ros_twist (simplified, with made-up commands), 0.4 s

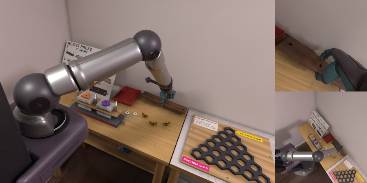R 686 -227 43, 0 0 -100, 100 -5 1, 50, tips 15 21 124, 24 86 125, 7 86 125, -10 42 56, -22 42 51. Base. Camera -204 -398 700, 77 30 -56, 41 -91 8

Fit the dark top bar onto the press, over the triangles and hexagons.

twist: {linear: {x: -0.076, y: 0.092, z: 0.047}, angular: {x: 0.00, y: 0.00, z: 0.00}}
gripper: {position: 0.035}
thumb: {thumb_x: 0.000, thumb_y: 0.000, thumb_z: 0.000}
index: {index_x: 0.000, index_y: 0.000, index_z: 0.000}
middle: {middle_x: 0.000, middle_y: 0.000, middle_z: 0.000}
ring: {ring_x: 0.000, ring_y: 0.000, ring_z: 0.000}
little: {little_x: 0.000, little_y: 0.000, little_z: 0.000}
cmd_vel: {linear: {x: 0.000, y: 0.000}, angular: {z: 0.000}}
